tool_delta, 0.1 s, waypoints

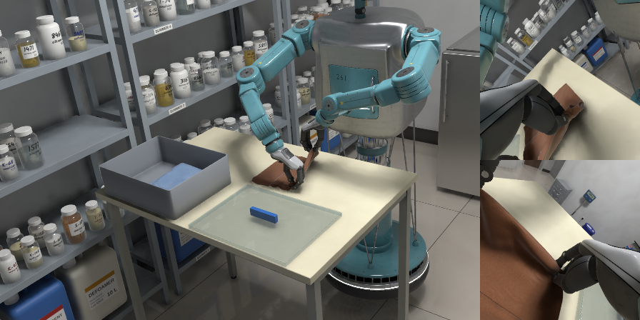R 76 938 1683, -3 100 3, 76 4 -65, 0, tips 18 45 121, 26 56 125, 5 52 123. L 164 883 1827, -2 100 -1, 77 0 -64, 0, tips 15 -42 122, 16 -57 125, 4 -55 124. Base. Camera 953, -5 44 90, 99 12 0

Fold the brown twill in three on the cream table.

R498498492499500500500t501519491i494483492m500495498 L500500500501501500500t503479490i503518492m501507496 B500500500
